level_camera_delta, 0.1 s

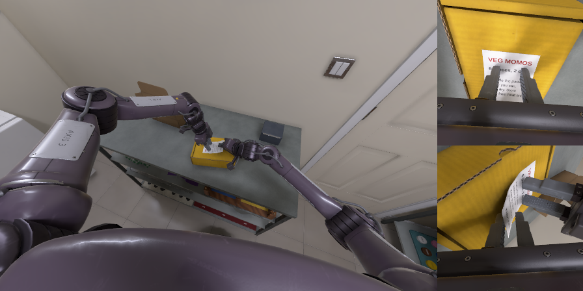R 17 604 449, -54 61 58, -70 -70 9, 15. L -50 621 468, 28 96 -3, 13 -1 99, 30. Base. Head 9 53. Camera 712, 0 80 60, 100 0 0

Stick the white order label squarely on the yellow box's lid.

R506498495500500500500 L499505500499500500501 B500500500
